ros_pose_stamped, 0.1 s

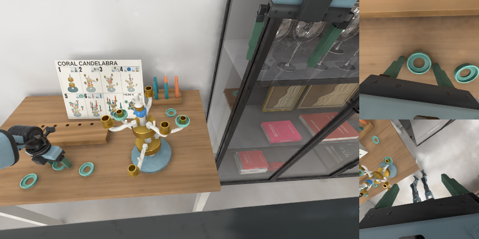R 430 -240 502, 0 -1 -100, -33 -94 1, 110. L 488 488 13, 0 1 -100, -26 -96 -1, 75. Base. Camera 130 -6 668, 65 -5 -75, -8 -100 0
right_pose: {position: {x: 0.4301, y: -0.2404, z: 0.5019}, orientation: {x: 0.986, y: -0.167, z: 0.000, w: 0.004}}
right_gripper: {position: 0.1100}
left_pose: {position: {x: 0.4882, y: 0.4878, z: 0.0125}, orientation: {x: -0.991, y: 0.132, z: 0.000, w: 0.005}}
left_gripper: {position: 0.0754}
base: {forward: 0.0000, left: 0.0000, turn_left: 0.000}

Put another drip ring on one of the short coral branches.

right_pose: {position: {x: 0.4301, y: -0.2404, z: 0.5018}, orientation: {x: 0.986, y: -0.167, z: 0.000, w: 0.004}}
left_pose: {position: {x: 0.4882, y: 0.4879, z: 0.0126}, orientation: {x: -0.991, y: 0.132, z: 0.000, w: 0.005}}
left_gripper: {position: 0.0505}
base: {forward: 0.0000, left: 0.0001, turn_left: 0.000}
